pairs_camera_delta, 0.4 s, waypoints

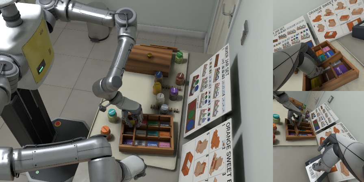R -19 297 935, -1 65 76, 77 -48 42, 31, tips 13 18 134, 17 83 135, 7 47 80, -11 43 71. L -10 154 1215, 12 79 60, -99 4 15, 6, tips 16 -34 134, 16 -67 136, 7 -47 80, -11 -43 71. Base. Camera 1099, 0 -65 -76

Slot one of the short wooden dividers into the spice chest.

R: position x=+0 y=+0 z=+0 grip=+1 thumb thumb_x=+0 thumb_y=+0 thumb_z=+0 index index_x=+0 index_y=+0 index_z=+0 middle middle_x=+0 middle_y=+0 middle_z=+0 ring ring_x=+0 ring_y=+0 ring_z=+0 | L: position x=+2 y=+6 z=+5 grip=+1 thumb thumb_x=+0 thumb_y=+0 thumb_z=+0 index index_x=+0 index_y=+0 index_z=+0 middle middle_x=+0 middle_y=+0 middle_z=+0 ring ring_x=+0 ring_y=+0 ring_z=+0 | base forward=+0 left=+0 turn_left=+0.0
